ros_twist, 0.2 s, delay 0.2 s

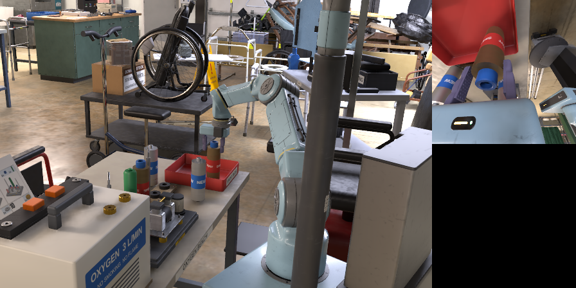R 607 -373 150, -1 0 -100, -93 -36 0, 56. Base. Camera -419 925 735, 59 -74 -32, -77 -64 4

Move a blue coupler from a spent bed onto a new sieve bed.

twist: {linear: {x: -0.010, y: -0.001, z: 0.020}, angular: {x: 0.00, y: 0.00, z: 0.00}}
gripper: {position: 0.064}
cmd_vel: {linear: {x: 0.000, y: 0.000}, angular: {z: 0.00}}
